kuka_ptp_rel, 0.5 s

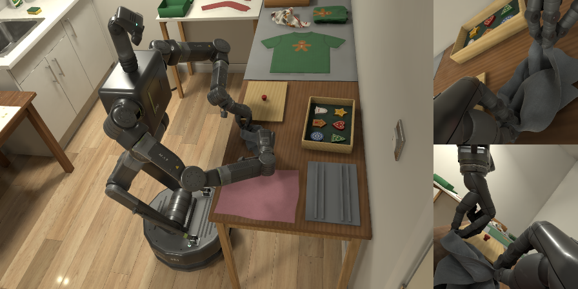R joints 49 14 -55 55 130 -67 -95, 480 59 80, -10 69 -71, -10 71 70, 0, tips 15 38 125, 23 46 124, 8 49 127, -10 41 57, -21 40 52. L joints 60 45 -92 127 22 -91 101, 384 158 51, 0 0 -100, -96 -27 0, 0, tips 15 -34 126, 23 -46 124, 8 -48 126, -10 -41 57, -21 -40 52. Torso joints 330. Base. Camera 664 -1050 1232, -24 66 -72, 97 20 -14

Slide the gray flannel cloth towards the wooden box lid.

R: PTP_REL {A1 0.06, A2 0.20, A3 0.12, A4 0.54, A5 -0.13, A6 0.11, A7 0.48}
R: SET_ring({ring_x -0.8, ring_y 1.9, ring_z -2.0})
L: PTP_REL {A1 0.19, A2 -0.01, A3 0.27, A4 0.26, A5 0.34, A6 -0.34, A7 -0.12}
L: SET_ring({ring_x -0.8, ring_y -1.8, ring_z -2.0})
L: SET_little({little_x -0.4, little_y -1.1, little_z -0.9})
